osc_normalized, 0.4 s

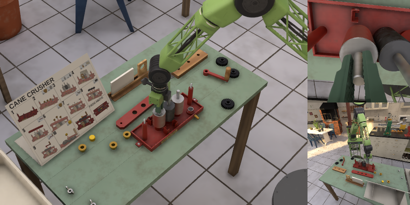R 827 271 126, 0 0 -100, -3 -100 0, 13. Base. Camera 383 1374 1499, 26 -62 -74, -92 -40 1

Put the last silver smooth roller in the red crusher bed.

[-0.004, -0.002, -0.041, 0.000, 0.000, 0.000, 0.99, 0.000, 0.000, 0.000]
